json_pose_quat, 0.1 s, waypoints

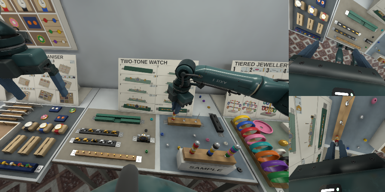R 462 -198 101, 0 -1 -100, -95 -30 0, 14. L 403 259 289, 1 0 -100, 0 -100 0, 110. Base. Camera 113 -9 494, 76 -9 -64, -11 -99 0
{"right": {"position": [0.462, -0.198, 0.101], "rotation": [0.002, 0.806, -0.592, 0.002], "gripper": 0.014}, "left": {"position": [0.403, 0.259, 0.289], "rotation": [0.002, -1.000, 0.000, -0.004], "gripper": 0.110}, "base": [0.000, 0.000, 0.000]}

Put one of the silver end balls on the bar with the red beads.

{"right": {"position": [0.462, -0.199, 0.100], "rotation": [-0.001, 0.643, -0.766, -0.001], "gripper": 0.000}, "left": {"rotation": [0.000, -1.000, 0.000, 0.000]}}
